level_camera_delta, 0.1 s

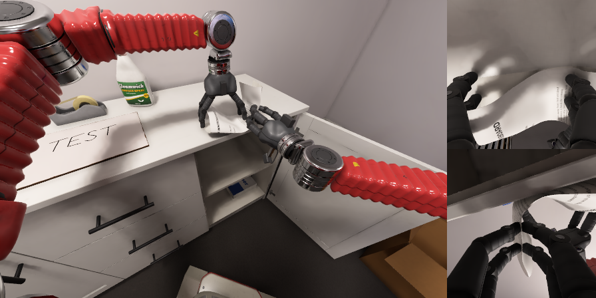R 100 245 410, -37 2 93, -90 -26 -35, 0, tips 18 -5 147, 18 6 148, -18 7 148, -18 -7 148. L -5 280 443, 4 100 0, 97 -4 25, 126, tips 18 71 147, 18 -71 146, -18 -70 146, -18 76 145. Head 16 44. Camera 1119, 0 70 72, 100 0 0

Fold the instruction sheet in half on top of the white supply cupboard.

R497493497506507490501t501533477i500456465m500456465r500545465 L497507500500499505499t500500500i500500500m500500500r500472507
